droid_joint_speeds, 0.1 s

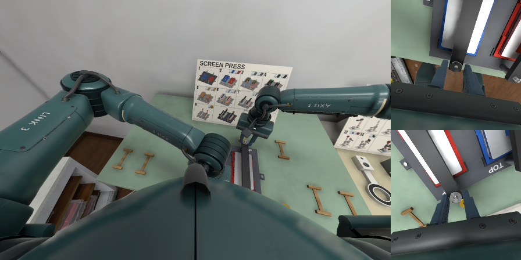R joints 95 49 -112 112 -94 72 -90, 416 -208 82, 0 0 -100, 46 89 0, 28. L joints 86 5 -104 121 -101 80 105, 241 -36 83, 0 0 -100, -21 -98 0, 32. Torso joints 379. Base. Head 0 50. Camera 106 0 522, 64 0 -77, 0 -100 0

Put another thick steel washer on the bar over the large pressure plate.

[0.00, 0.00, 0.00, 0.00, 0.00, 0.00, 0.00, 0.69, 0.00, 0.00, 0.00, 0.00, 0.00, 0.00, 0.00, 0.68, 0.000, 0.000, 0.000, 0.00, 0.00, 0.00]
